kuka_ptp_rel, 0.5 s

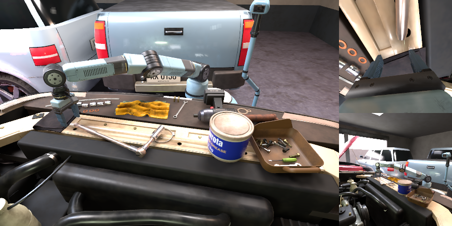R joints -18 64 -45 32 41 91 49, 1056 112 17, 3 2 -100, 79 61 3, 72. Camera 1042 972 562, -44 -68 -59, -84 55 -1

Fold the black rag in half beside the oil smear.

PTP_REL {A1 0.68, A2 0.51, A3 0.31, A4 -2.14, A5 -0.04, A6 1.21, A7 -0.24}
GRIP(89.7)
